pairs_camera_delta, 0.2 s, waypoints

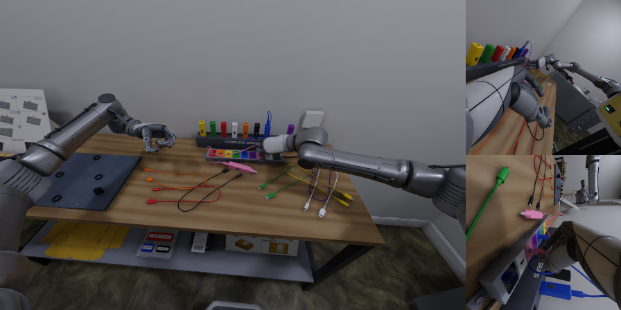R 140 -27 757, -13 -2 99, -99 8 -13, 0, tips 19 51 129, 15 76 136, 7 49 68, -11 47 60. L -239 -21 581, 49 75 -44, -86 34 -38, 15, tips 16 -29 122, 18 -73 123, 7 -47 80, -11 -43 71. Base. Head 4 42. Camera 557, 0 -74 -68

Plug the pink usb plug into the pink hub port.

R: position x=+0 y=+3 z=+3 thumb thumb_x=+4 thumb_y=+34 thumb_z=-24 index index_x=+13 index_y=-60 index_z=-34 middle middle_x=+0 middle_y=-1 middle_z=+0 ring ring_x=+0 ring_y=+0 ring_z=+0 | L: position x=+0 y=+0 z=+0 grip=+1 thumb thumb_x=+0 thumb_y=+0 thumb_z=+0 index index_x=+0 index_y=+0 index_z=+0 middle middle_x=+0 middle_y=+0 middle_z=-1 ring ring_x=+0 ring_y=+0 ring_z=-1 | base forward=+0 left=+0 turn_left=+0.0 | head pan=-0.1 tilt=+0.0
